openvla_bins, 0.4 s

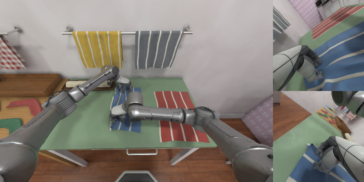R -115 193 663, 0 70 72, -99 -8 8, 25, tips 15 31 133, 25 72 135, 7 72 135, -12 70 131. L -84 3 846, 1 69 72, -99 11 -9, 25, tips 15 -30 134, 25 -72 136, 7 -70 135, -11 -71 131. Base. Head 0 46. Camera 1427, 0 -70 -72

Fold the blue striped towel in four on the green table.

128 128 128 128 128 128 13 129 143 123 127 120 126 128 124 126 128 125 128 128 127 128 128 128 128 4 129 118 125 127 135 126 128 132 126 128 133 128 128 128 128 128 128
